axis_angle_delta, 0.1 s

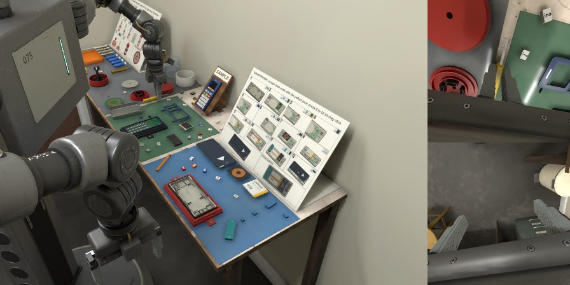R 400 -329 179, 0 0 -100, 73 68 0, 110. L 204 625 23, 0 0 -100, 64 -77 0, 11. Base. Camera 613 -728 797, -10 80 -60, 99 12 0

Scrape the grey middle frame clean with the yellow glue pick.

right position: 0.0 -0.1 0.0
left position: 0.8 -1.3 3.9; gripper: 0.0
